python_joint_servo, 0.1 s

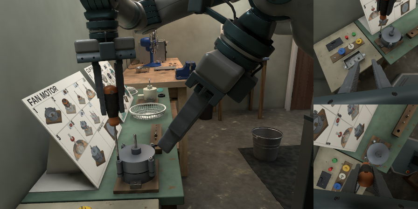R joints 72 11 -77 86 -109 98 154, 620 18 229, 0 0 -100, -99 -13 0, 32. L joints 14 36 -12 135 -132 95 4, 520 221 229, 45 -36 -82, -62 -78 0, 35. Torso joints 912. Base. Camera 603 570 403, -16 -94 -30, -98 18 -5
right.servo_j([1.258, 0.191, -1.338, 1.493, -1.897, 1.709, 2.684])
right.gripper.move(0.032)
left.servo_j([0.249, 0.620, -0.218, 2.355, -2.296, 1.660, 0.074])
left.gripper.move(0.035)
torso.move(0.912)
base.move(0.000, 0.000, 0.000)

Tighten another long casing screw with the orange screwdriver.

right.servo_j([1.266, 0.192, -1.342, 1.496, -1.889, 1.710, 2.636])
right.gripper.move(0.022)
left.servo_j([0.250, 0.620, -0.218, 2.356, -2.296, 1.661, 0.075])
